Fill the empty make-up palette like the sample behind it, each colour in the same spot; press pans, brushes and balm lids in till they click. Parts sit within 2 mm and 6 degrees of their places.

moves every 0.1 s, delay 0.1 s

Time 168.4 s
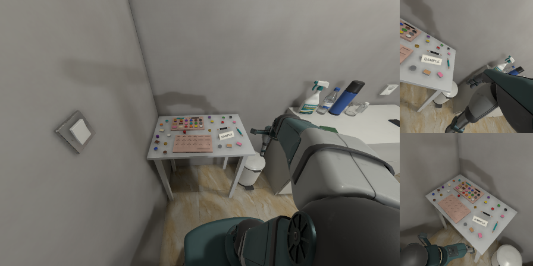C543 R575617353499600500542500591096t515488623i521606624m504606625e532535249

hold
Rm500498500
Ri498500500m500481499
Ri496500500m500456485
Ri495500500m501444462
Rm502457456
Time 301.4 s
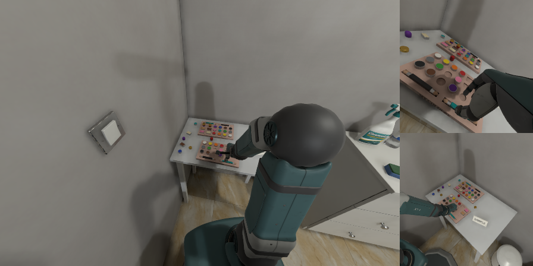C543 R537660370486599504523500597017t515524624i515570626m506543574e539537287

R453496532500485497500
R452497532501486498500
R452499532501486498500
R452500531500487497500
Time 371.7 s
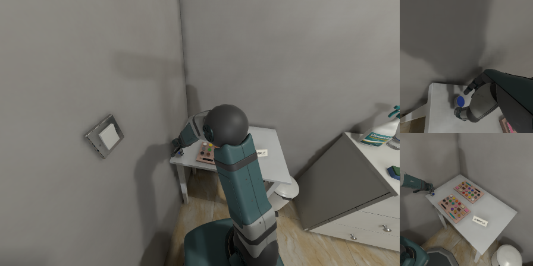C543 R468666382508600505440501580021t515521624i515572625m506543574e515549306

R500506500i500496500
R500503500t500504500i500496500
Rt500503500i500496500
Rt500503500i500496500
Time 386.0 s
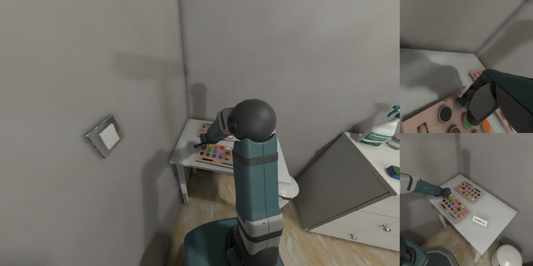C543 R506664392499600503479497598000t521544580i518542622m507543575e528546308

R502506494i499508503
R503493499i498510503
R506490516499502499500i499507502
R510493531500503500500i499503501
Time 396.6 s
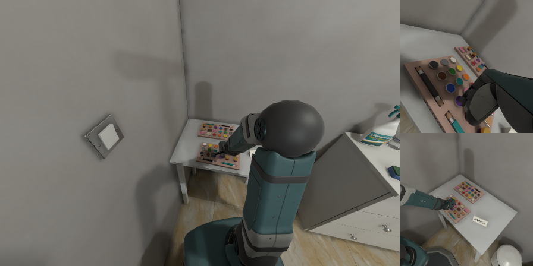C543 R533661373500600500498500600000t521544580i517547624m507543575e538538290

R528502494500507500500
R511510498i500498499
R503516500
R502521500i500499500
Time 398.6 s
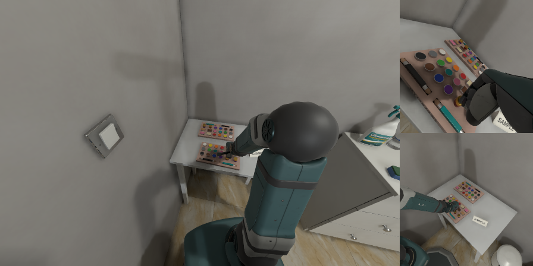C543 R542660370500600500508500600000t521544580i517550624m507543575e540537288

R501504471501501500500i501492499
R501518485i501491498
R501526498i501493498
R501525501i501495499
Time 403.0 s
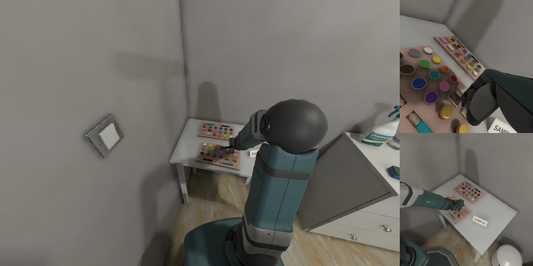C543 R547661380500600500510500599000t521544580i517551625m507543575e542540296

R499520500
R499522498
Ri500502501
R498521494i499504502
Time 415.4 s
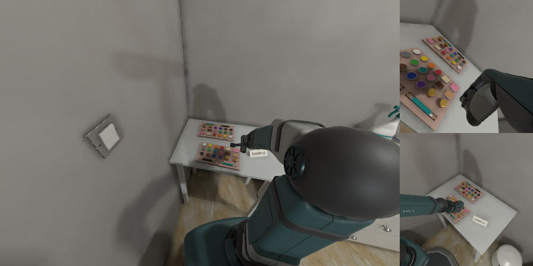C543 R558642365500600500522500598000t521544584i517552626m506543576e540534269

Rt495448525i504541496m498559538
Rt497462508i504525495m500545519
Rt499480499m500527503
Rt500492498m500512499
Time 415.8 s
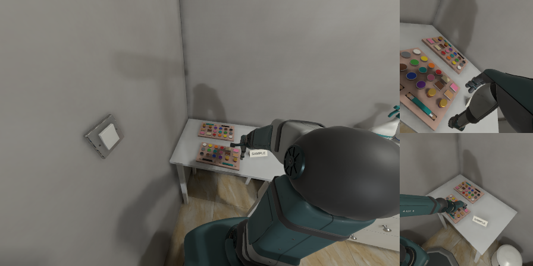C543 R558642365500600500522500598086t515496625i520600626m504594626e540534269

Rt500496499m500508500
hold
hold
hold
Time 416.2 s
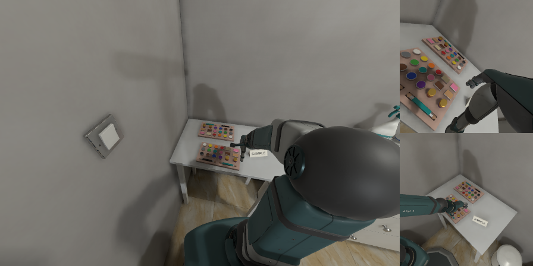C543 R558642365500600500522500598096t515488623i521602625m504606625e540534269

hold
hold
hold
hold
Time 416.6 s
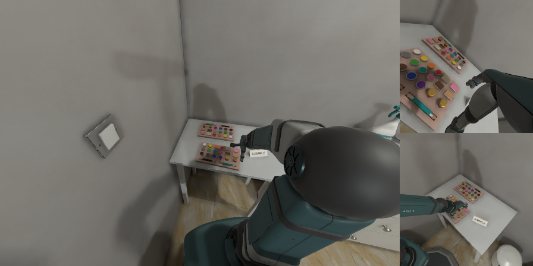C543 R558642365500600500522500598096t515488623i521602625m504606625e540534269

hold
hold
hold
hold
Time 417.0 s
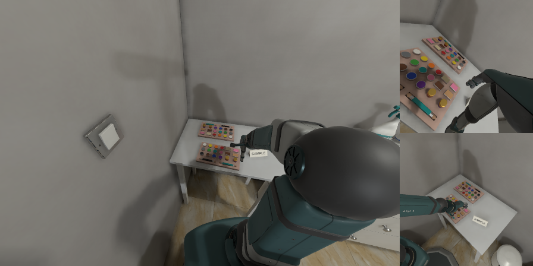C543 R558642365500600500522500598096t515488623i521602625m504606625e540534269

done
